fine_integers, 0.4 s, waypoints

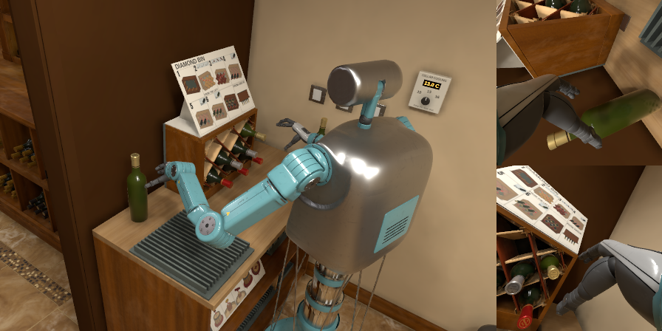R 544 -201 271, 76 25 -60, 63 -3 78, 96, tips 15 -11 123, 22 103 125, 4 105 125. L 599 412 213, 62 54 -57, -65 76 2, 96, tips 15 9 124, 21 -102 125, 4 -103 125. Base. Camera -536 944 1053, 64 -56 -52, -61 -78 10
54361,-20089,27086,16693,18280,10837,9600,1488,-1081,12345,2152,10275,12524,407,10497,12546,59921,41209,21292,-7533,20706,4182,9600,1525,890,12405,2095,-10226,12528,391,-10291,12506,0,0,0

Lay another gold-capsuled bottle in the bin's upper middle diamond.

54449,-20197,27192,16665,18328,10874,9600,1495,-1086,12368,2154,10490,12503,412,10518,12543,66148,46741,15631,-7760,20711,4057,9600,1530,895,12429,2101,-10220,12531,388,-10271,12507,-2,16,2
